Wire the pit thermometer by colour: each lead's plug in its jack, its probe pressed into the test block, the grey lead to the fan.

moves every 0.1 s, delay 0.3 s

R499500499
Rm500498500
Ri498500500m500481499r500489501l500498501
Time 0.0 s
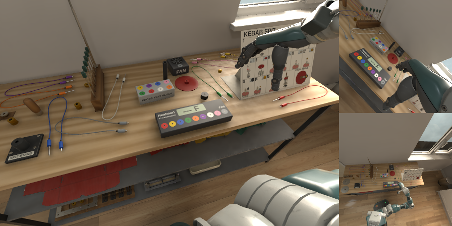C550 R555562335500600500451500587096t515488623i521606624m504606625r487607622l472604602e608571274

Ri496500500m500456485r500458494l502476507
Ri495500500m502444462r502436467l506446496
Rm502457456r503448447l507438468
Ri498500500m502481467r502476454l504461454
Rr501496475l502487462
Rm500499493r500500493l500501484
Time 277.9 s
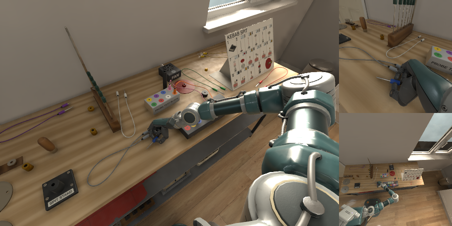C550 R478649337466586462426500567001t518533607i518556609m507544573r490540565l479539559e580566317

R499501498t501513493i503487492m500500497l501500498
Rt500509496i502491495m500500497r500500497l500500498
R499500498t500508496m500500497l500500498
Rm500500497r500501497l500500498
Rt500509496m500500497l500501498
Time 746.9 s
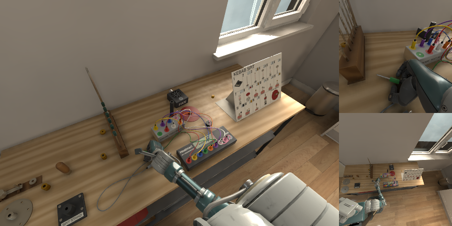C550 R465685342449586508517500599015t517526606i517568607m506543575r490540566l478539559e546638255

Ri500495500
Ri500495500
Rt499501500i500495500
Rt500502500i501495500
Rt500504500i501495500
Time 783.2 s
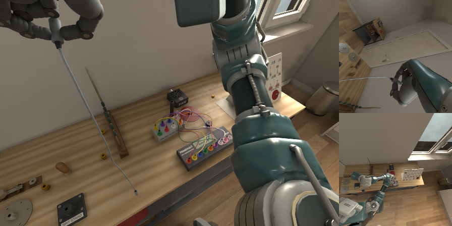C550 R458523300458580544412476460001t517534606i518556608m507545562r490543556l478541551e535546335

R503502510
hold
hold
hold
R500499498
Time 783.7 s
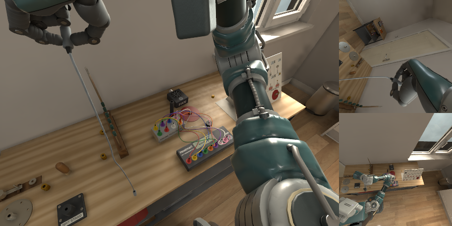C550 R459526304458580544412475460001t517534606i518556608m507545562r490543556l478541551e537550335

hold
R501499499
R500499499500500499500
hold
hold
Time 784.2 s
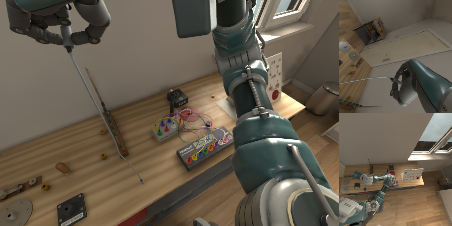C550 R459526304458580544412476460001t517534606i518556608m507545562r490543556l478541551e538550335

hold
hold
hold
hold
hold
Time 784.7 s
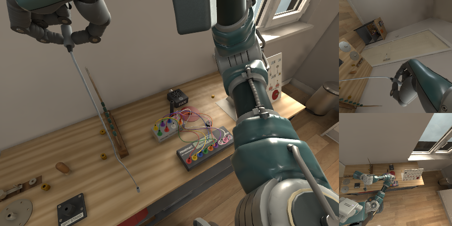C550 R459525304459580544411476460001t517534606i518556608m507545562r490543556l478541551e538550335

hold
hold
hold
hold
hold
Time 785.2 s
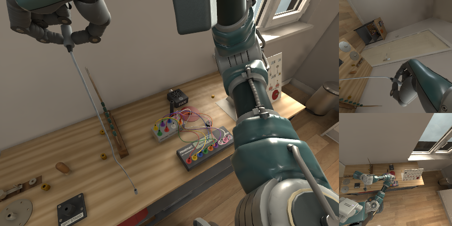C550 R459525304459580544411476460001t517534606i518556608m507545562r490543556l478541551e538550335

hold
hold
hold
Rt502507497i502492495
hold
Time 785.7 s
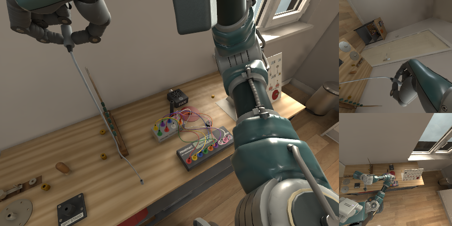C550 R459525304459580544411476460001t517534606i518556608m507545562r490543556l478541551e538550335

hold
hold
hold
hold
hold
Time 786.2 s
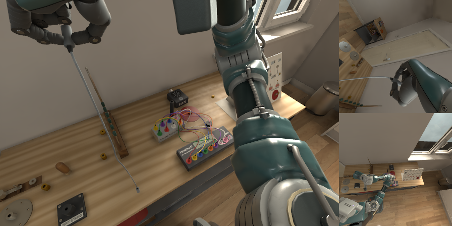C550 R459525304459580544411476460001t517534606i519556608m507545562r490543556l478541551e538550335

hold
hold
R499502498
R499505498
R498509500500498499500
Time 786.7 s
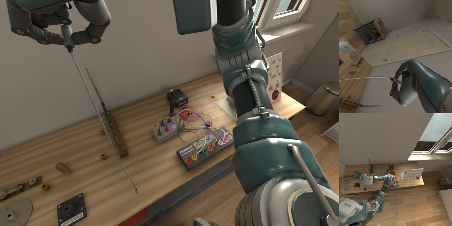C550 R459525304459580544411476460001t517534606i519556608m507545562r490543556l478541551e538550335

R498513501500497499500
R500518503500495498500
R502521506499494497500
R506524509498492495500
R509525513497490494500
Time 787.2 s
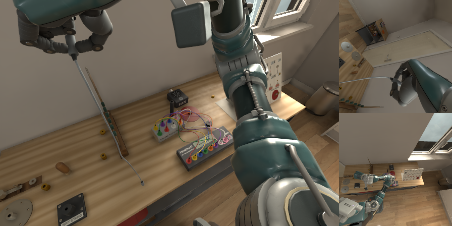C550 R458530305459580542412477458001t517534606i519556608m507545562r490543556l478541551e539553335

R514527516497489494500
R517529519497489494500e521530491
R521531521497490493500e524532490
R523533523497491493500
R524536525497492494500
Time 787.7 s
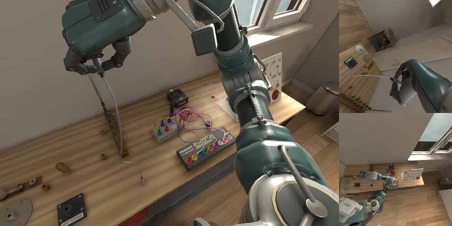C550 R463543311459585533418482445001t517534606i519556608m507545562r490543556l478541551e546566333

R524539527497492494500
R524541529498493495500
R524542530498493495500t502508497i501491495
R524543530498494495500t502507497i501492495
R522542530498494495500t502509496i501491494
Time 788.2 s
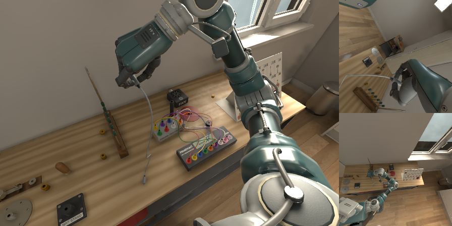C550 R476563326464591521427487433001t517534606i519556608m507545562r490543556l478541551e561581324

R518536525499495496500t502511495i502490493
R514528520500496497500t502512494i503488493
R511522516500497497500t502514493i503487492
R510521515499497497500t501509496i502491495
R511522516499497497500t501507497i502493496
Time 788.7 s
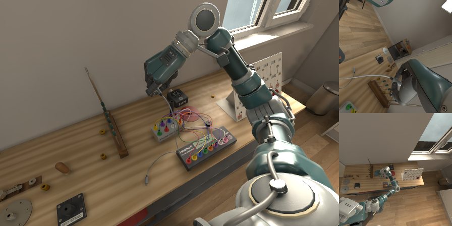C550 R486581339468594515432489427001t518534606i519556608m507545562r490543556l478541551e568587318

R511523516499497497500
R511522516500497497500e505497498
R510523516500497497500e507493499
R511531520499496496500e501496501
R511541523498494495500e493502503
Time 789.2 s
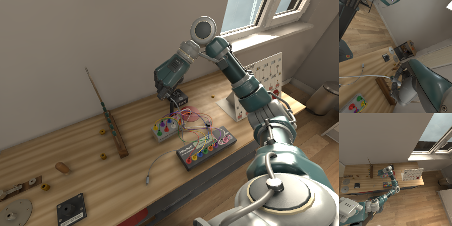C550 R492593347472595511436490424001t518534606i520556608m507545562r490543556l478541551e569589316

R506548521498493494500e489501506
R499550515499493493500t501509496i501491495e486502507
R489550505499492493500t501511495i501490494
R480549496499492492500t501512494i501488493
R472548488498492492500t502514493i501487491
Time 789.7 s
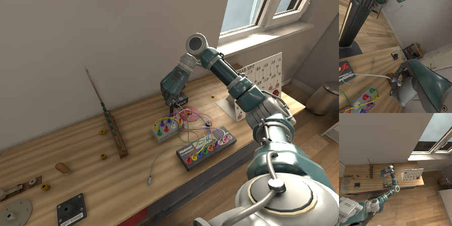C550 R497612358479598506443492418001t518534606i520556608m507545562r490543556l478541551e568589317

R468545483499492493500t503515492i502486490
R467544478499493493500i503485490
R468543475499493493500
R470545474499494493500t502513493i503487491
R473546476499494494500t502514493i503486491
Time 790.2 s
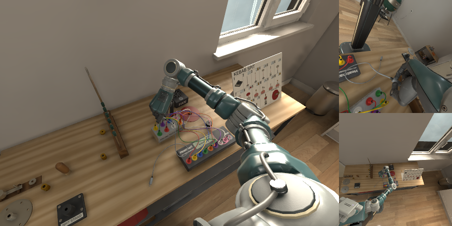C550 R486637354490600501454496411001t518535606i519556608m507545562r490543556l478541551e555596320

R477548478500494495500i503487492
R481547481500495495500i503486491
R484544484500496496500t502515492i503485490
R485541489500497497500
R486536493500497498500
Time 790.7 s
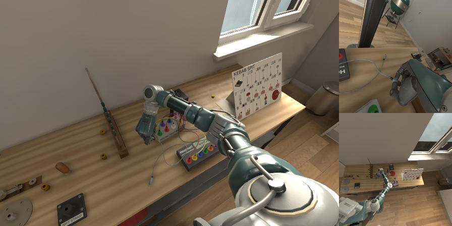C550 R472660343502600498464499407001t518535606i519556608m507545562r490543556l478541551e541605318

R488530497
R491523499
R493517501501500500500t501513493i502486491
R495511501t501508496i501491494
R496506500t501506498i501492496
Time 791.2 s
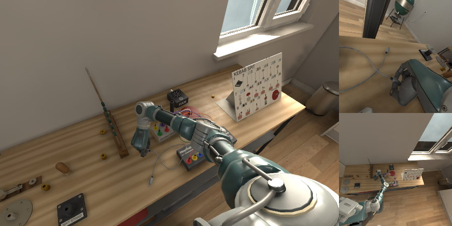C550 R466679340506600497468499405001t518535606i519556608m507545562r490543556l478541551e527610315

R498503499
hold
hold
hold
hold
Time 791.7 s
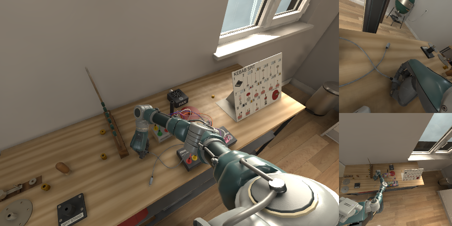C550 R464684340506600498468500405001t518534607i519556608m507545562r490543556l478541551e522610314

R500501499
R500503498
R500504498
R500505498
R501505499
R501506499
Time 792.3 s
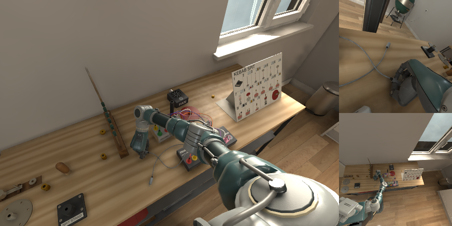C550 R464685340506600498468500405002t518534607i519556608m507545562r490543556l478541551e521611314

R500499499t501510496i501491495
Rt501510496i501491495
hold
hold
hold
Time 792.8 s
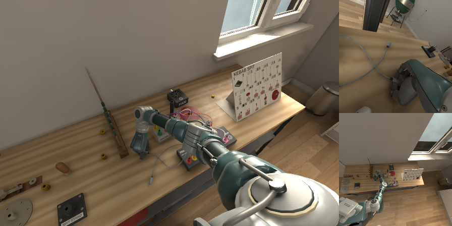C550 R464686340506600498468500405001t518534606i519556608m507545562r490543556l478541551e520611314

hold
Rt501507497i501494496
Rt500502499i500498499
Rt500499500i500501500
Rt500498500i500501500
Rt500497500i500502500
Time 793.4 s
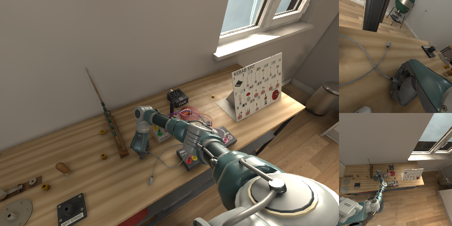C550 R464686340506600498468500405001t518534606i519556608m507545562r490543556l478541551e521611314

Rt500497500
Rt500493500i499509499m500499503r500499502l500499501
Rt500493501i499510499m500499506r500497503l501497503
Rt500496500r500498506l500498505
Rm500500506r500499504l500499503
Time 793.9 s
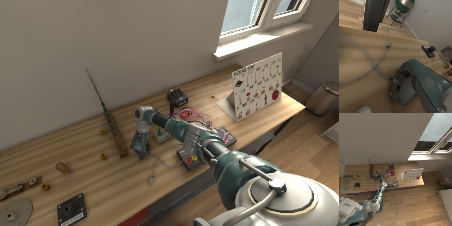C550 R464686340506600498468500405008t518529606i518560608m507545563r490543556l478541551e521611314

Rm500500506r500500503l500500502
Rr500500502l500501503
Rm500499504r500500502
Ri500499500r500500502
R500499499500501500500r500500502l501500501
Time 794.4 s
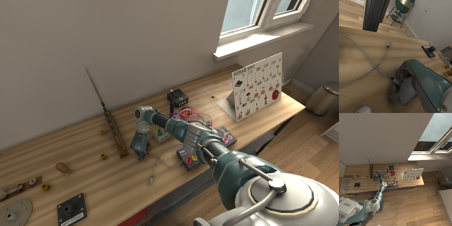C550 R464686340506600498468500405016t518525607i517569607m507544572r490541562l478539556e521611314

R500498499500502499500r500500502l501500501
R501498499500505499500r500500502
R501497498500508499500l500499501
R502497498500512498500
R501496498499516498500
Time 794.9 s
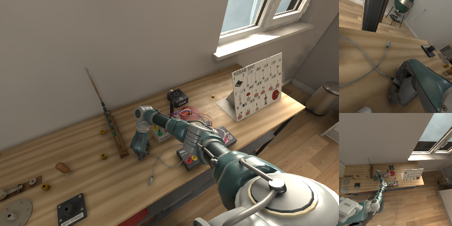C550 R464685340507600498465500406015t518525606i517568607m507543574r490540565l479540559e521611314

R502496498499520497500
R502495499498524497500
R503494499498527497500
R504493499497530497500
R504493498497532497500
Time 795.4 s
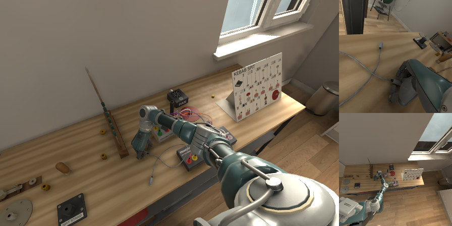C550 R465684340510599494443501418015t518526606i517568607m507543574r490540566l478539559e527613313

R503493498496532498500
R503493498496532498500
R503493499496533498500
R503493499496533499500
R502493498496533500500e528503486
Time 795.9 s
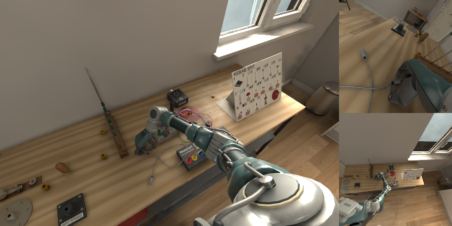C550 R466680339507598481407500463015t518526606i517568607m507543574r490540566l478539559e543617306

R502493498496532500500
R502492498495533500500
R501492497495533501500
R501492497496533502500
R501492497496532502500
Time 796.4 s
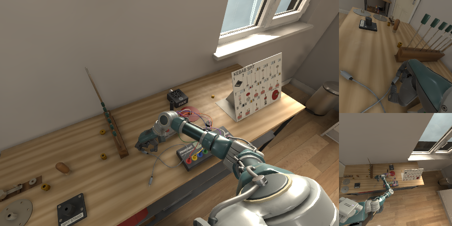C550 R467677339496596473401500514015t518526606i517568607m507543574r490540566l478539559e554619300

R501492497496532503500
R500493497496533503500e508514469
R500494496497533504500e501519463
R500494495497533504500e494522458
R501495495498532504500
